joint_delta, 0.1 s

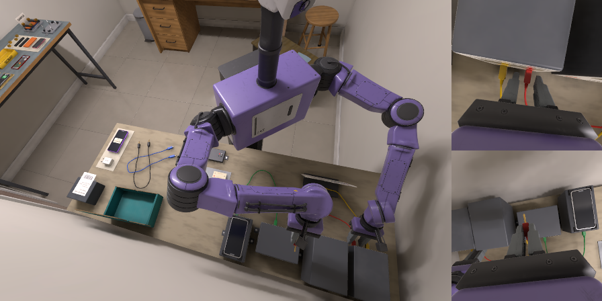R joints 125 30 58 109 64 94 86, 513 -144 1093, 32 -27 -91, -66 -75 0, 12. L joints 89 28 63 76 81 45 -4, 630 101 891, 31 -28 -91, -66 -75 0, 32. Torso joints 831. Base. Camera 482 -303 1851, -44 11 -89, 44 89 -10

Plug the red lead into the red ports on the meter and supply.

R500501500503499499502488 L502497501499501504500500 B500500500
